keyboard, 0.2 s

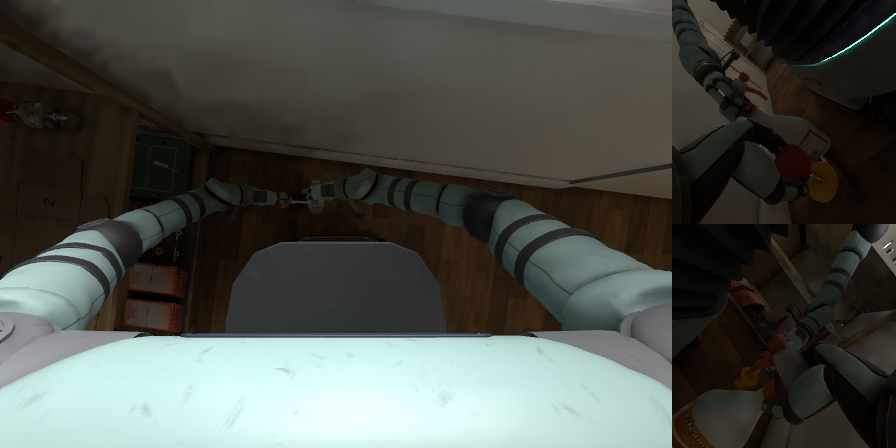R -62 774 79, -29 96 6, -96 -29 -4, 25, tips 14 18 104, 18 55 105, 4 57 105. L -194 832 70, 12 99 7, -99 12 -2, 44, tips 13 -11 104, 18 -68 106, 4 -68 105. Base. Head 0 62. Camera 1036, 0 100 -1, 100 0 0

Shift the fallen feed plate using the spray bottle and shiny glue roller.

R> w1 x15 thumb -1 0 0 L> f1 w2 x15
